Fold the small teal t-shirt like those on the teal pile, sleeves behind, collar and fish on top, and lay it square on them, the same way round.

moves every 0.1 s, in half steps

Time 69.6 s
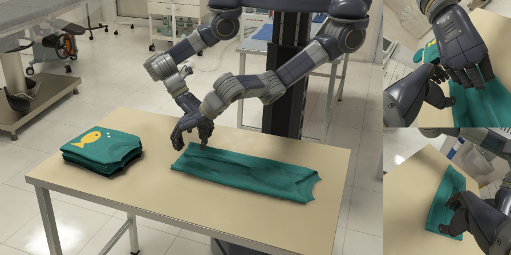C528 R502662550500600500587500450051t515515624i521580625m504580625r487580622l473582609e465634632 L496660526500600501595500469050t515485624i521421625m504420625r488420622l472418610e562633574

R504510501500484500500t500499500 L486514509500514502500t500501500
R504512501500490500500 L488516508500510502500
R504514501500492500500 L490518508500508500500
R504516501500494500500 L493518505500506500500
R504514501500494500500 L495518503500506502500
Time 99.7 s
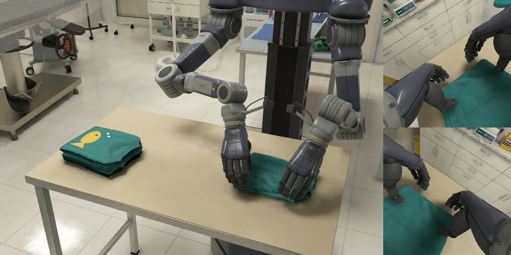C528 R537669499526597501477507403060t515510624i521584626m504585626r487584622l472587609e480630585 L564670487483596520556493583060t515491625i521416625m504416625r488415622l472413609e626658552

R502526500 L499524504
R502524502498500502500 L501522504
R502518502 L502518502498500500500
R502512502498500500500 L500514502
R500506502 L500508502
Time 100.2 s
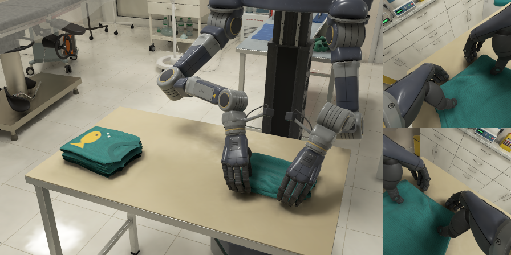C528 R537675499526597499476505403060t515510624i521584626m504585626r487584622l472587609e481633587 L564675487482597519556494583060t515491625i521416625m504416625r488415622l472413609e627660556

hold
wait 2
R502500500
R502502500 L499502504
R502502502 L499504504
R502502502 L499506504
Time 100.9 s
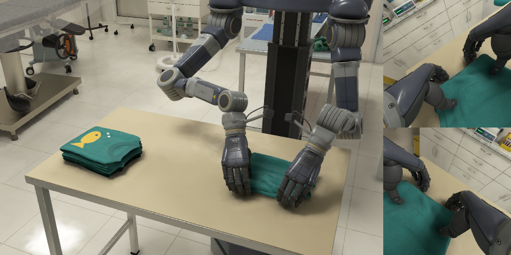C528 R537675498526597499476505403061t515509624i521584626m504585626r487584622l472587609e482634587 L564676487482597519556494583060t515491625i521416625m504416625r488415622l472413609e627661556

R502502502 L499506504
R502504502 L499506504
L499508504
R500504500 L499508504502500500500m500499500
R502504500 L499506504
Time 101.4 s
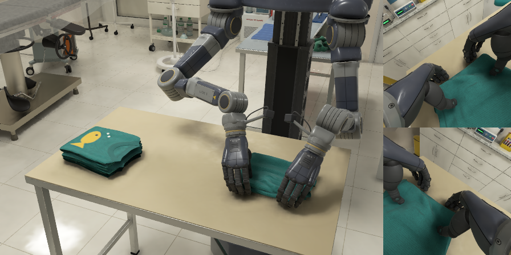C528 R537676498526597499476505403061t515509624i521584626m504585626r487584622l472587609e482634587 L564676487482597517556496583060t515491625i521416625m504416625r488416621l472413609e627661557

R502504500 L499506504502500500500
R502504502t500503500i500499500m500499500r500495500l500495500 Lt500499500i500501500m500501500r500505500l500506500
R503506505t500508500i500497500m500498500 L501506504504500499500t501492500i500504500m500502500l500507500
R503506505502500498500t501516499i500493500m500496500 L503506507t501485499i500508500m500504500
R503506507t501524497i500488499m500493499r500497500l500498500 L503506507504500499500t502475496i500513499m500507499r500504500
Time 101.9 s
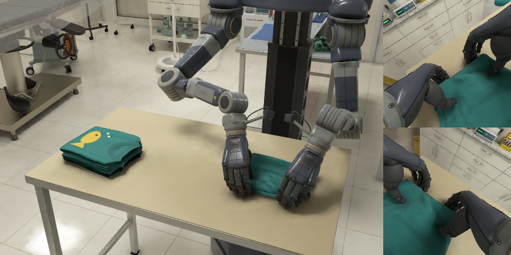C528 R537676499526597499476505403053t516515624i521581626m504583625r487581622l473582609e482634587 L564676487482597518556495583052t516485625i521419625m504417625r488419621l472419609e627661557

Ri500489499m500492499r500495500l500497500 L503506507504500499500t501480496i500512498m500509499r500506500l500504500
R501506506504500499500t499491501i500502500m500499500r500499500l500501500 L503506507t500489498i500509499m500509500r499510500l500507500
R503506507i500505501m500500501r500498500l500501500 L503506507506500499500t500499500i500503500m500505500r499506501
R503508507t498480502l500501500 L503506507t499508502i500497501m500500501l500501500
R503506507502500498500i500499500m500498500r500496501l500498500 L505506507505500497500t499513503i500494501m500497501r500498501l500496500
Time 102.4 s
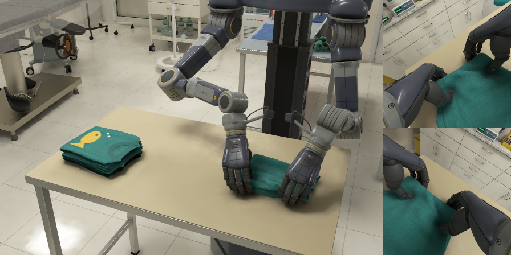C528 R538676499526597500476507403048t516516625i521578626m504579625r488580621l472581609e482634587 L564676488482597519556494583025t516469622i521430625m504427625r488425621l472426609e627661557

R502506509504500499500 L505506507505500497500t499514502i500493501m500496501r500498500l500495500
Rt500505500i500497500m500499500r500493500l500494500 L503508507t499508501i500497500m500499500r500501500l500498500
R503508507505500497500t501519497i500493499m500497499 L503508507506500499500
R502506509t501525496i500490498m500496499 L505506507t500499500i500502500m500502500r499504501l500502500
R502506509t502531492i500486497m500492498r500497500l500497500 Lt500495500m500501500r500507500l500506500
